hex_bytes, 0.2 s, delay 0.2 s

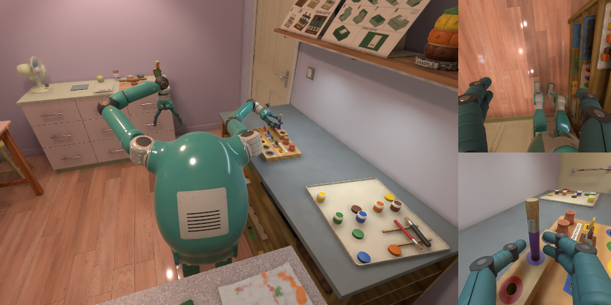R 323 699 1351, 73 29 -62, -65 0 -76, 25, tips 0 -22 145, 12 20 147, -12 20 146. L -353 647 1252, 0 100 0, 99 0 15, 126, tips 0 75 145, 12 -74 147, -12 -74 147. Base. Camera 796, 1 56 83, 100 -1 0

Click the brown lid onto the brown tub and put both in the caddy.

99C7F8755800800800CDD800800800800800800800800800800800800800800800000800800800800800800800800800800800800
